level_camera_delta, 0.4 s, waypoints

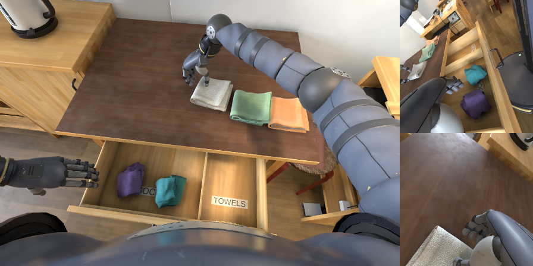R -5 550 503, 22 97 -8, -91 23 34, 43, tips 15 18 124, 21 76 125, 4 76 125, -13 76 122, -28 78 109. L -350 533 116, 0 100 0, -98 0 -18, 96, tips 15 22 118, 21 -115 119, 4 -115 120, -12 -116 116, -28 -113 96. Base. Head 0 62. Camera 1396, 0 88 47, 100 0 0

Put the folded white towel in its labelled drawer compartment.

R500524501500500500501t500500500i500500500m500500500r500500500l500500500 Lt500500500i500501500m500499500r500500500l500500500
